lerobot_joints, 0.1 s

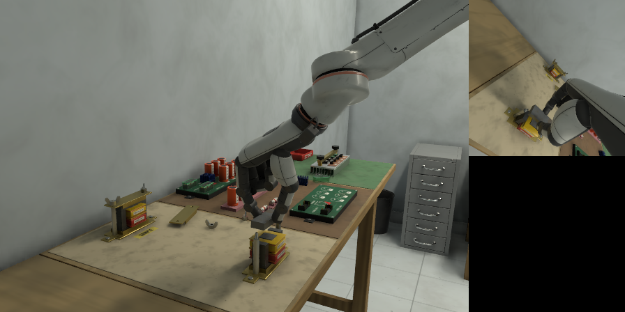R joints -31 8 117 -58 43 51, 574 200 112, -1 -19 -98, 100 -2 -1, 8, tips 26 47 176, 25 89 178, 9 64 89, -14 61 79, -31 60 72. Torso joints 441. Camera 278 922 409, 44 -87 -23, -89 -46 1
{"j1.pos": -30.8, "j2.pos": 7.7, "j3.pos": 116.7, "j4.pos": -58.0, "j5.pos": 43.1, "j6.pos": 50.8, "grip.pos": 6, "thumb_x.pos": 25.6, "thumb_y.pos": 46.8, "thumb_z.pos": 175.6, "index_x.pos": 25.0, "index_y.pos": 89.1, "index_z.pos": 177.5, "middle_x.pos": 9.1, "middle_y.pos": 64.0, "middle_z.pos": 89.3, "ring_x.pos": -14.1, "ring_y.pos": 61.3, "ring_z.pos": 79.4, "little_x.pos": -31.0, "little_y.pos": 59.6, "little_z.pos": 72.5, "t1.pos": 440.5}

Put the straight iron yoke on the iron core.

{"j1.pos": -30.7, "j2.pos": 8.3, "j3.pos": 116.2, "j4.pos": -57.5, "j5.pos": 44.1, "j6.pos": 48.7, "grip.pos": 0, "thumb_x.pos": 29.6, "thumb_y.pos": 81.9, "thumb_z.pos": 161.5, "index_x.pos": 28.1, "index_y.pos": 54.7, "index_z.pos": 163.2, "middle_x.pos": 9.1, "middle_y.pos": 64.1, "middle_z.pos": 89.4, "ring_x.pos": -14.3, "ring_y.pos": 61.7, "ring_z.pos": 79.0, "little_x.pos": -30.4, "little_y.pos": 59.5, "little_z.pos": 72.5, "t1.pos": 440.6}
